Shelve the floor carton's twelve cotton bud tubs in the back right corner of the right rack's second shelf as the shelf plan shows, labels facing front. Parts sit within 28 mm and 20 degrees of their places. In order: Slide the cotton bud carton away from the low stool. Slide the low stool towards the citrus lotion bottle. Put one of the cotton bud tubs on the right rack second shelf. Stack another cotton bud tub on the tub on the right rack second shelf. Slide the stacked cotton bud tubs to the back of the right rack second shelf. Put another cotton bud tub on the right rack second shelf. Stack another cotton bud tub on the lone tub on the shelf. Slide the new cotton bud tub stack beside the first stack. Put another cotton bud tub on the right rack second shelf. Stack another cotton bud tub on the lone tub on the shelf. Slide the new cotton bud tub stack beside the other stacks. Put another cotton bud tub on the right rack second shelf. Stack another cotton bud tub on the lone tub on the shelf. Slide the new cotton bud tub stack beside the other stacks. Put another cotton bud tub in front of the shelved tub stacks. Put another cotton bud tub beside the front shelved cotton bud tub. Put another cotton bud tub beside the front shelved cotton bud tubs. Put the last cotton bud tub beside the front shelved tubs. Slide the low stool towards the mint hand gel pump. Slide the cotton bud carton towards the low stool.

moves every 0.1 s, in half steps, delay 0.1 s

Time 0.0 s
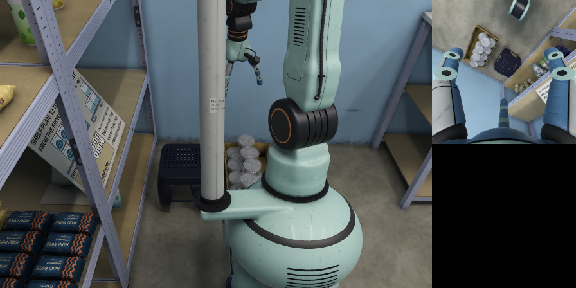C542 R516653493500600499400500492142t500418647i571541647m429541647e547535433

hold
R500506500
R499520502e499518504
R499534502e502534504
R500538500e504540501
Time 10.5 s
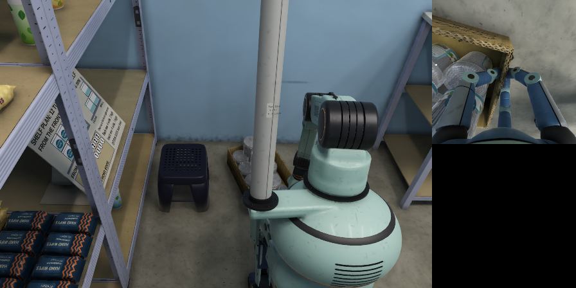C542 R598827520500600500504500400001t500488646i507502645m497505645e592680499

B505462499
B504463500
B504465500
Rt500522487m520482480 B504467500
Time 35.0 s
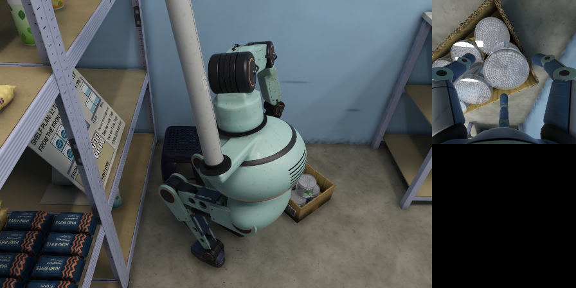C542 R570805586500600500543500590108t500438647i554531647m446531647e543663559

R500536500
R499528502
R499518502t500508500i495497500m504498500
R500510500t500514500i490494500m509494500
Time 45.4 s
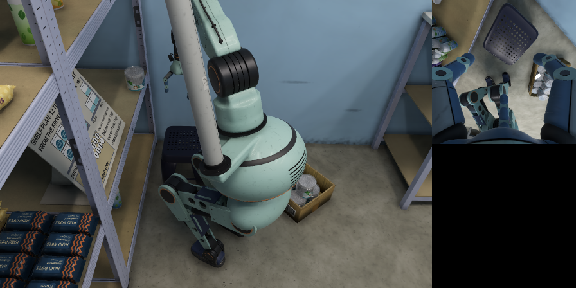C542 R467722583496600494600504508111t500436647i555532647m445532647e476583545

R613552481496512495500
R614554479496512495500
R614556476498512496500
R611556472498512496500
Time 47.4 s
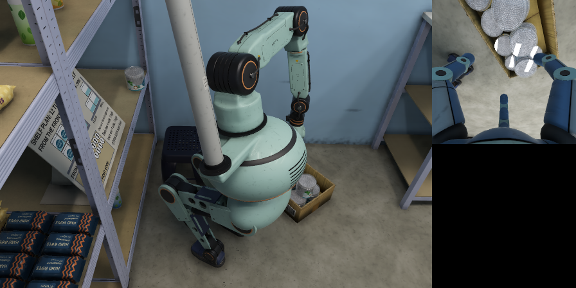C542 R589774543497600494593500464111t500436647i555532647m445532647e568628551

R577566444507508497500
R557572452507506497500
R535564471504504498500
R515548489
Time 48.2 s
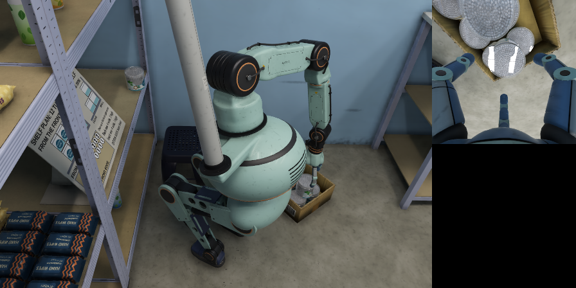C542 R608795529499600500590501457111t500436647i555532647m445532647e584649534

R497528515
R497538515
R498546511
R501546506
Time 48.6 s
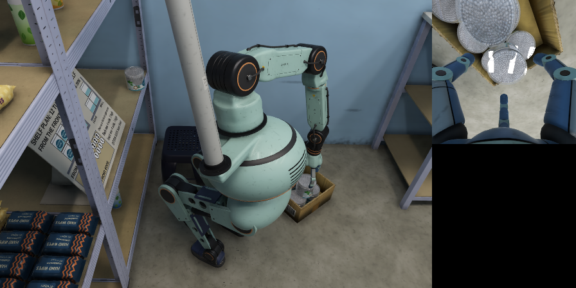C542 R608800531499600500590501457111t500436647i555532647m445532647e582655535

R503542502
R502538501
R500538500
R500538500
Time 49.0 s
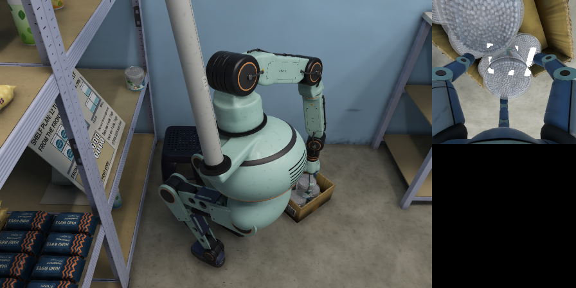C542 R608810532499600500590501457111t500436647i555532647m445532647e580665533

R501536503
R501528503
R502518501t500509500i495497500m504498500
R501510498t500515500i490494500m510495500
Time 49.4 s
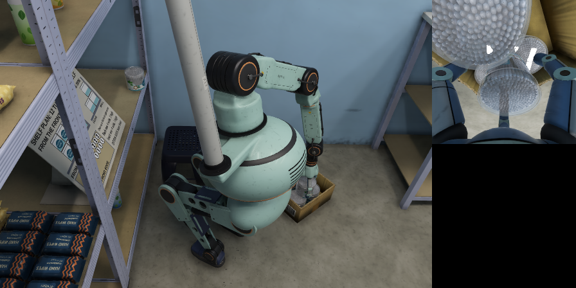C542 R608817532499600500590501457111t500436647i555532647m445532647e578673530

Rt500513500i490494500m510494500
Rt500506500i490494500m510494500
Ri490494500m498501500
Rt500502500i495497500
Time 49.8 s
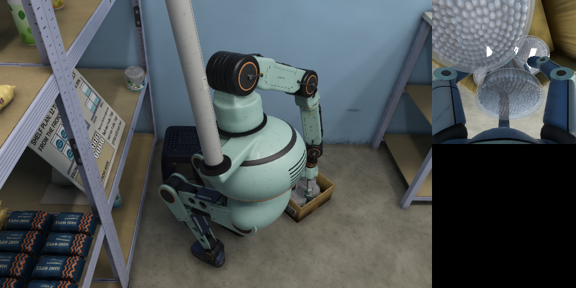C542 R608819532500600500590501457087t500450647i545526647m454527647e578674530

Rt500504500i501501500
hold
Rt500505500
Rt500505500
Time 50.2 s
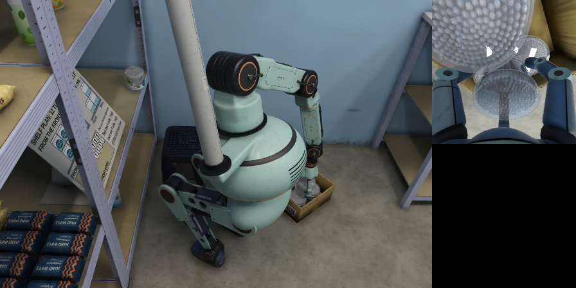C542 R608819532500600500590501457087t500453647i543525647m450529647e578674530

Ri494497500m505497500
Ri496498500m504498500
Ri496498500m510494500
Ri499500500m501500500
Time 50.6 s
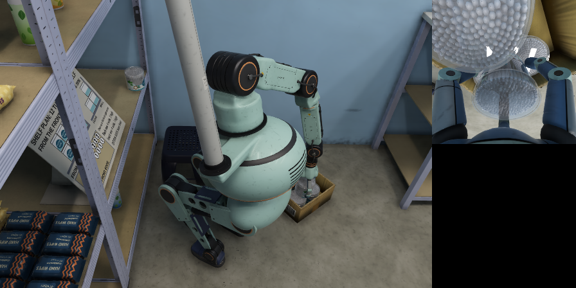C542 R608819532500600500590501457081t500457647i541524647m452528647e578674530

Rt500507499i492496499m507496500
Rt500512497i485492497m513493498
Rt500515497i481489496m518489498
R500492500t500514497
R500484500
R502472501i483490496m518490498
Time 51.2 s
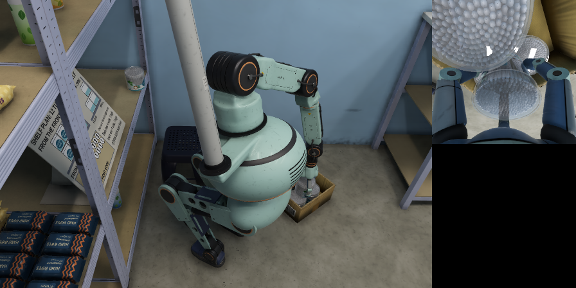C542 R608818532500600500590501457078t500459647i540523646m453527647e578674530

R502458501
R500436500
R498418499
R498402499
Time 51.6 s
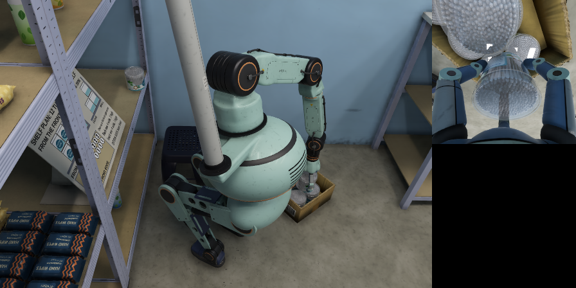C542 R608806532500600501590500457078t500459647i540523646m453527647e581664533

R498396499
R498412499
R497442498
R497472498
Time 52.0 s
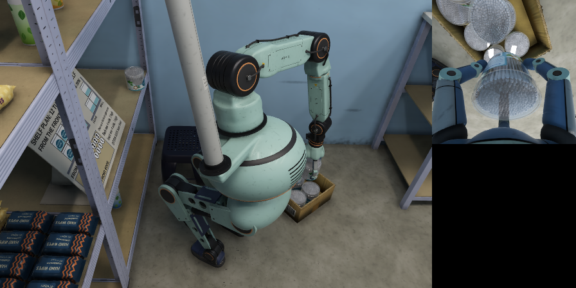C542 R608787532500600501590500457078t500459647i540523646m453527647e583642537

hold
hold
hold
R491492513498502499500
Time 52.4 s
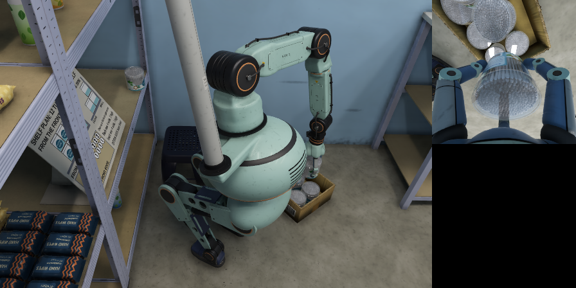C542 R608785532500600501590501457078t500459647i540523646m453527647e583639537

R477482526497504501500
R458468544497506501500
R438458559496506499500
R422452568496508499500
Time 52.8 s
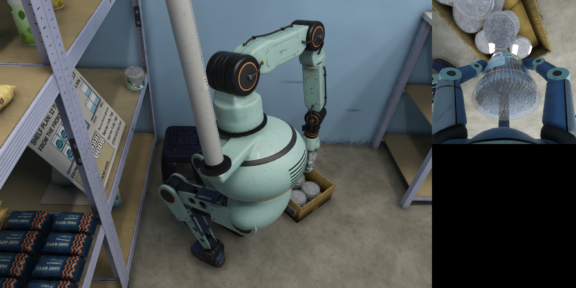C542 R601780539500600499589499454078t500459647i540523646m453527647e578635542

R411450565494508501500
R405448561494508501500
R399446555496510499500
R396446549496508499500
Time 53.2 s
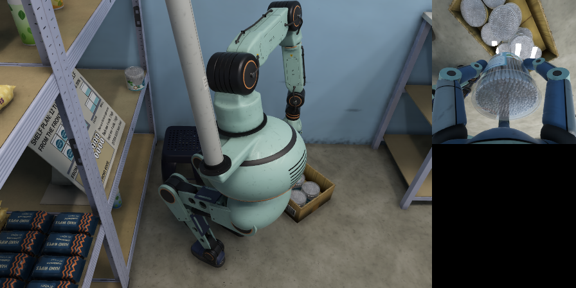C542 R582768553501600495586497449078t500459647i540523646m453527647e560624556

R392448547497508501500
R393450543497508501500
R392450537500506500500
R390450536500504500500
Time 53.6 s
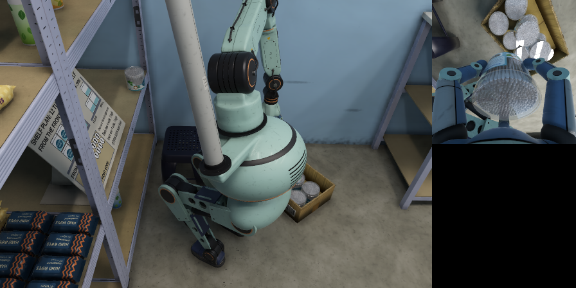C542 R558757563502600492583494444078t500459647i540523646m453527647e537612563

R390450536501504503500
R392450533501504503500
R388448532501504503500
R387450529502502504500
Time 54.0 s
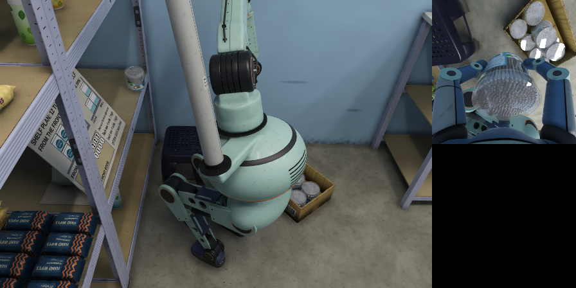C542 R534746571501600493581495441078t500459647i540523646m453527647e516601563

R389450531
R390448529501502503500
R389446528502502504500
R386448524i482491497
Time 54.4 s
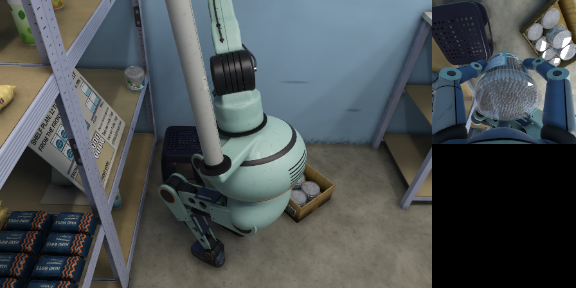C542 R510735578500600495580497440078t500459647i540523646m453527647e498591557

R388450522501500503500
R387450519499502504500
R387448517
R387448517501504503500
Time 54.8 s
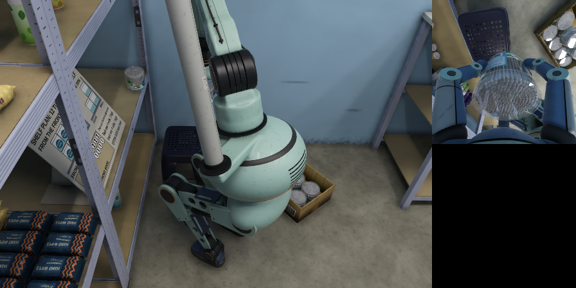C542 R485723582498600495580499440077t500459647i540523647m453527647e485583549

R386450514501504503500
R384448510501504503500
R386446507500506500500
R388444508500506500500
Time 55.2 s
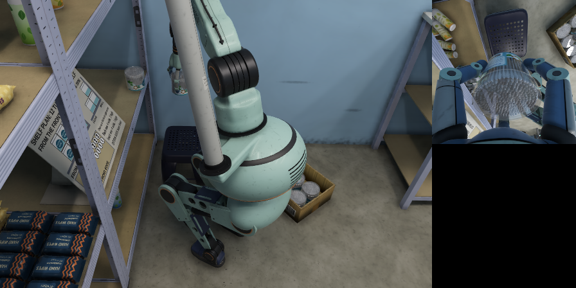C542 R459712585497600496578500438077t500459647i540523647m453527647e475578541

R389444506503506499500
R389444506504508498500
R389446509504508498500
R394462527503506499500
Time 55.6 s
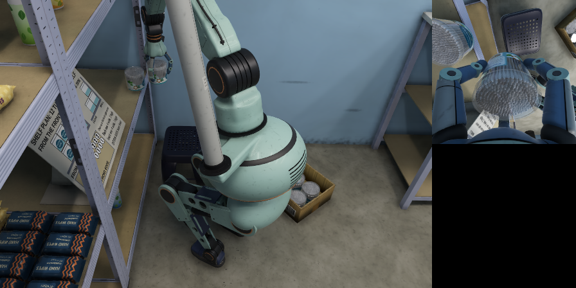C542 R435700587499600498575499433077t500459647i540523647m453527647e467577534

R401480546503506499500
R419500558
R439514560
R456520553
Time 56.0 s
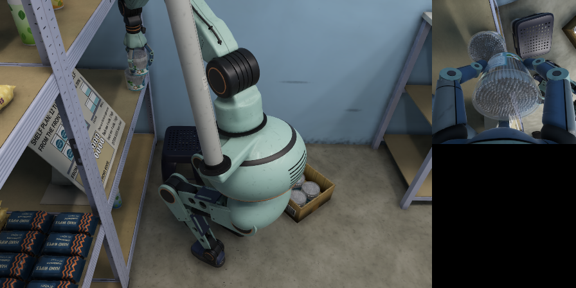C542 R415697598501600499572499431077t500459647i539523647m453527647e459587537

R470518540
R479514527
R489514516
R495510507
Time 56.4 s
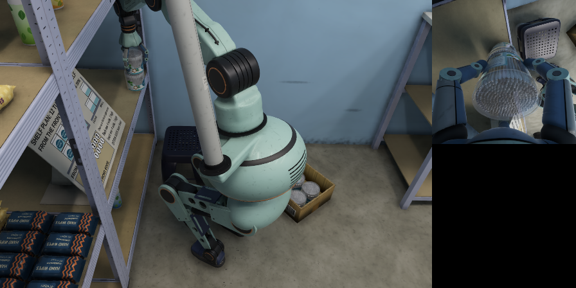C542 R409700606500600499572499431077t500459647i540523647m453527647e456601542

R499506502
R500504500
hold
hold
R500500500
Ri483489496m519490498
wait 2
R500500500
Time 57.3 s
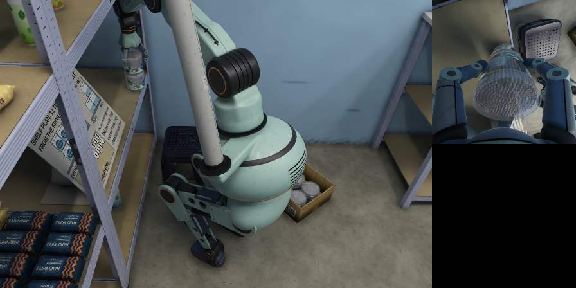C542 R408701606500600500572500431077t500459647i540523647m453527647e456602543

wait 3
Rt500509498i488493498m513493499
Rt500503500i496498500m504498500
Rt500499500i501501500m499501500
Rt500497500i503502500m497502500
Rt500494500i504502500m496502500
Rt500483500i510506500m490506500
Rt500486500i508504500m494504500
Rt500492500i505503500m499501500
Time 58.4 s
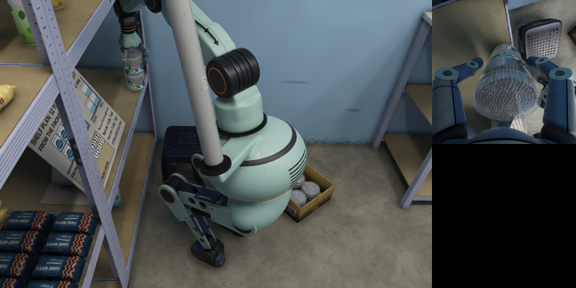C542 R408701606500600500572500431097t500447647i547527647m446531647e456602543

R501500498t500497500i503501500m503498500
R503502492m504497500
R502500487
R501484491503500502500
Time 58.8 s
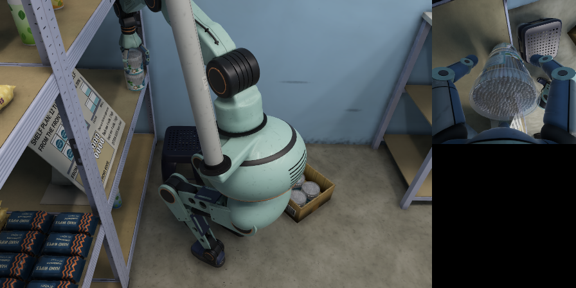C542 R409701605500600500572500431102t500442647i551529647m448530647e456601542

R502464497506498509500
R501440498511496522500
R502428497521492534500
R509430494526480537500
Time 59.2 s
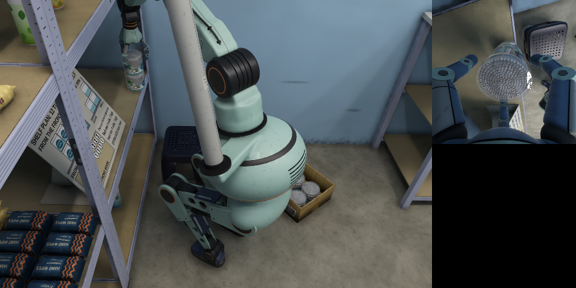C542 R409692604488599507573514433102t500441647i551529647m448530647e459591539

R515444493529470532500t500506500i494497500m506497500
R523466491530460520500t500511500i490495500m510494500
R529488486528450505500i490495500m510494500
R534498482528440495500t500507500i490495500m510494500
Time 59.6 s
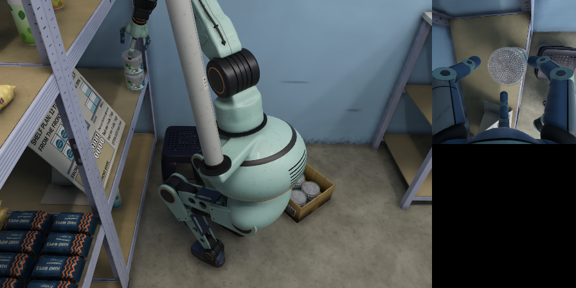C542 R412681602465591521582541460087t500449647i545526647m455526647e468572530

R538500477528434488500t500504500i490494500m510494500
R543500476530428482500t500509500i490494500m511494500
R543500476532422478500t500512500i495497500m506497500
R540500477530418477500t500511500i495497500m505497500
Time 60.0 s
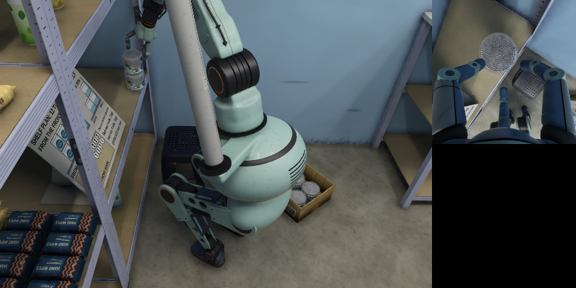C542 R421681598463590523593535514064t500457647i534520647m466519647e472567527

R538502480530414474500i496498500m503498500
R533504484529412472500t500503499i494496499m506497499
R526510487529408472500i498499500m502499500
R516516491528408473500
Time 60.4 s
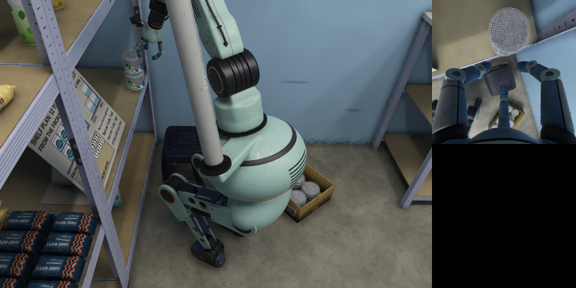C542 R428682593466592520566508575051t500466647i529517647m471517647e475563524

R508524496528410473500
R501534498527410475500
R496540502526414479500
R492544504526418484500
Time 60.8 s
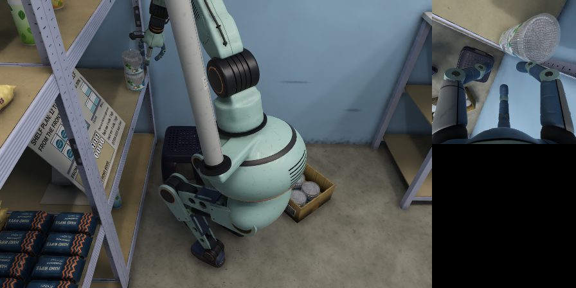C542 R430688592471594518502482598051t500467646i529517647m471517647e474566526

R492550504525422485500
R492552504522428486500
R491554506521432488500
R491552506520442489500
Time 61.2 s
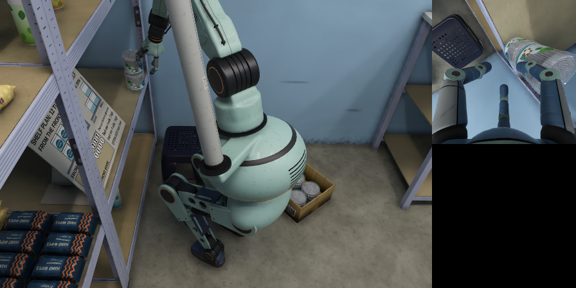C542 R428699593471594517447469579051t500467646i529517647m471517647e470572532

R492550504516452491500
R491548503512462494500
R491544506511472495500
R492538504507484497500
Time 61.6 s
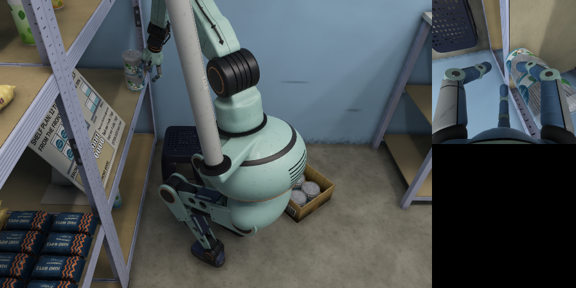C542 R426710595471594517422466552051t500467646i529517647m471517647e467580537

R495530504
R496520502
R496512502500500500500
R489504505
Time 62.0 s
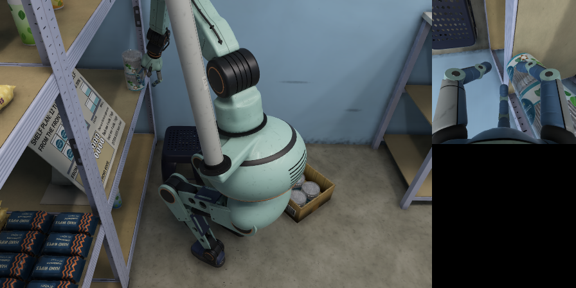C542 R425716595471594518419466548051t500467646i529517647m471517647e465585539

R481502506
R473500508
R467500509
R457500514502500504500
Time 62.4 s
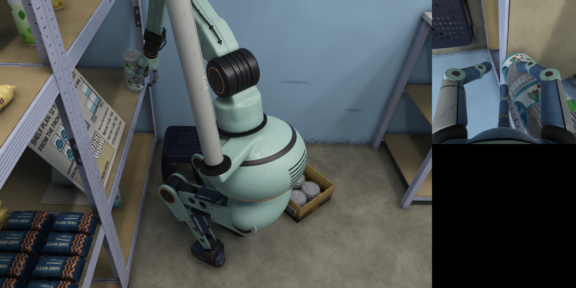C542 R420716597471594518419466548051t500467646i529516647m471516647e463587540

R444500517504502505500
R432502521504502508500
R424502523506502512500
R418502524508502513500m499501499
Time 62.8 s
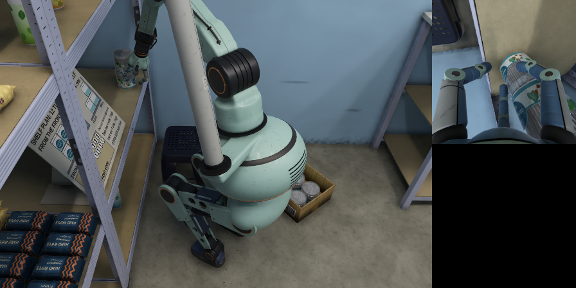C542 R407717601467592520421461548051t500467646i529517647m471516647e459592540

R417502525509502516500m499502499
R416502527510502517500m500501500
R417502525512502518500
R417504525512504521500
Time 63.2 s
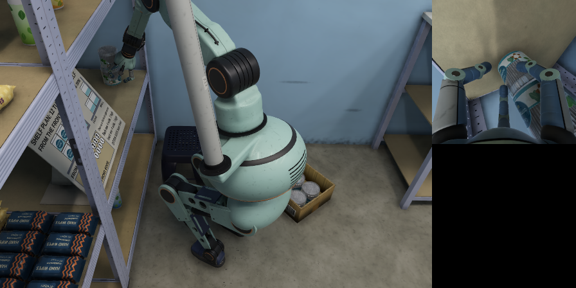C542 R389717607458586527427450546051t500467646i529517647m470517646e454601541

R416504527512504521500
R417504528514502522500
R416504527516502523500
R417504528516502523500
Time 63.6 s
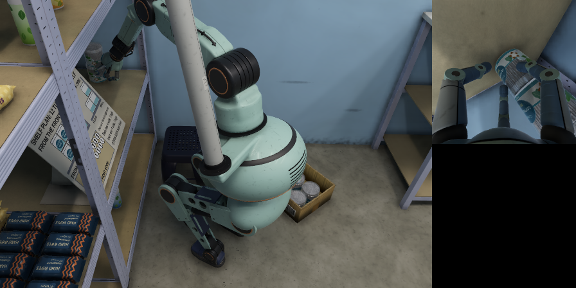C542 R371718613446576536437435542051t500466646i529517647m470517647e449612541

R417504528516502523500
R420504528516502523500
R423504527516502523500
R435504523515502520500
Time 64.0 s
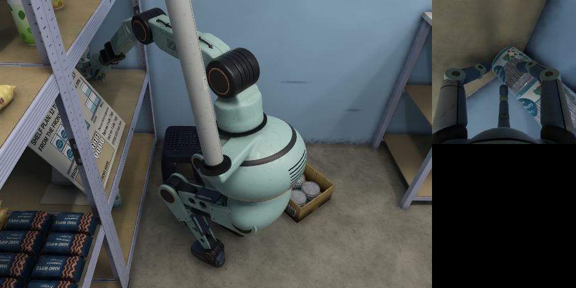C542 R353719619435562545449421535051t500466646i529517647m470517647e445628540

R449504521512502518500
R465502515508500513500
R479502510505500506500
hold
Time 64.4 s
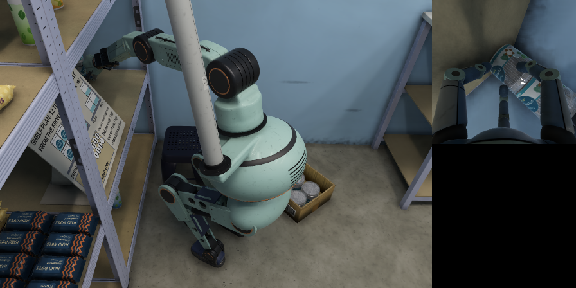C542 R343719622430551549458414529051t500466646i529517647m470517647e444646538

R496502502501500503500
R499500502
hold
hold
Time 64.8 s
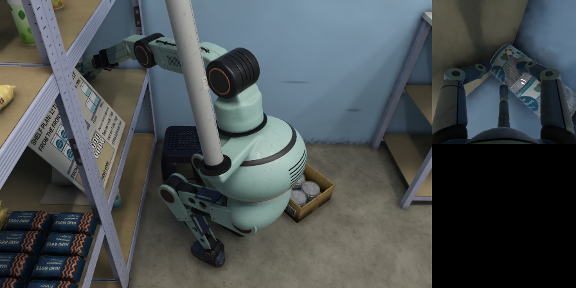C542 R343719623429550550459413529051t500466646i529517647m470517647e444650538

R510500500498500496500
R522500496496500492500t500494500i506504499m495503500
R546496490491498484500t500482500i516509499m485509500
R571492481486498478500t500472500i524514500m476514500
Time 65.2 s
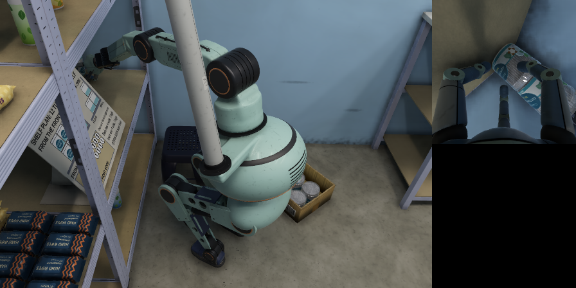C542 R346720622431554548455416531057t500463646i532518647m468518647e444645539

R596484469482496473500
R614480457477494470500t500484500
R624482457476496469500t500488499
R624486461476498471500t500496500
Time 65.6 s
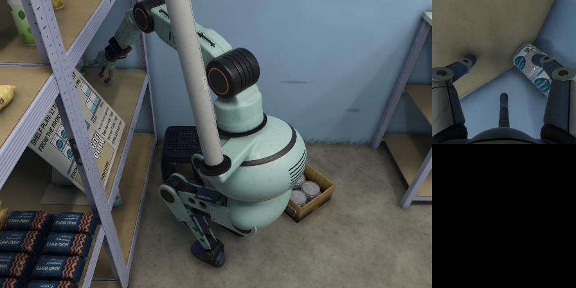C542 R367716615442572537440431540107t500438647i553531647m447531647e447619541

R628494469474506475500t500501500
R632500477470516480500
R633506487465526488500
R635514494459534496500
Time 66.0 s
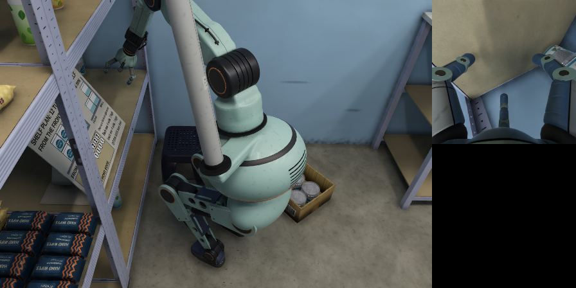C542 R395715609456586525434450557109t500437646i554531647m446531647e455600542

R632530496461540500500
R626544497463544501500
R620558495467542499500
R612566492473540496500
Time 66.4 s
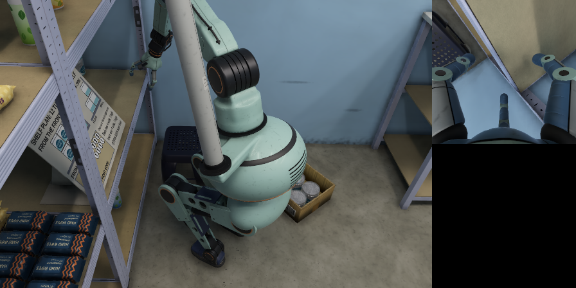C542 R423722607461591513457470585109t500437646i554531647m446531647e466597547

R608572487477538494500
R606576481480536494500
R606576481482536490500
R606574481484534489500
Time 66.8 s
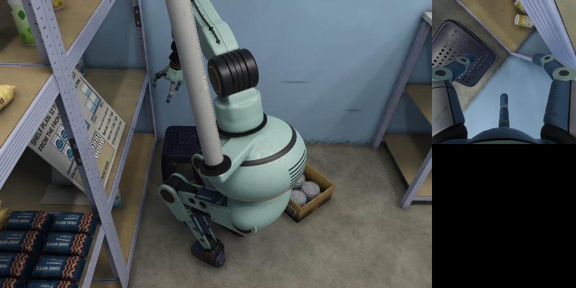C542 R447738603467594507483486598109t500437646i554531647m446531647e474603555

R607570479485536490500
R610568478487538491500
R611566479488538489500
R611564479491538489500
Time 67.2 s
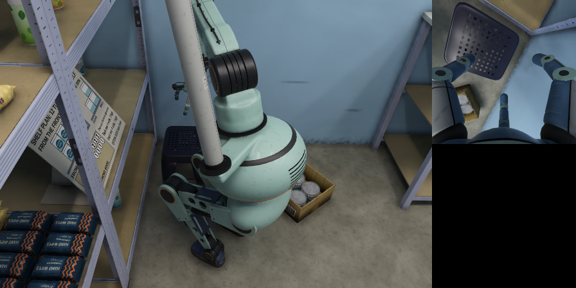C542 R471754599476597505510498599109t500437646i554531647m446531647e482612561

R611560479492540487500
R614556476493540485500
R615556475493540485500
R613556471495538487500
